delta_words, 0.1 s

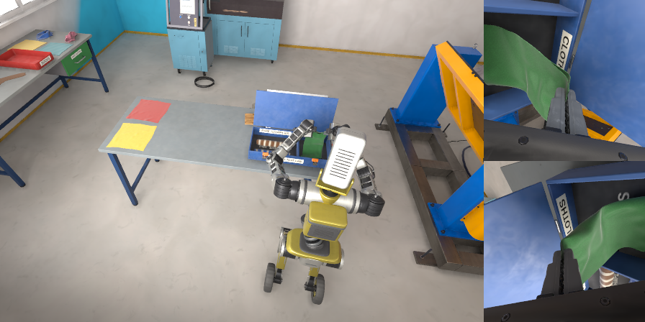R 600 1184 1376, -20 70 68, -12 67 -73, 2. L 505 1184 1392, 41 70 58, 12 -67 73, 2. Base. Camera 1386, 2 73 68, 100 -2 0

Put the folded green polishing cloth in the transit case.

R right 4 down 15 away 16 tipnear 1 close 2 L right 3 down 15 away 16 tipnear 1 ccw 1 close 2 B500500500
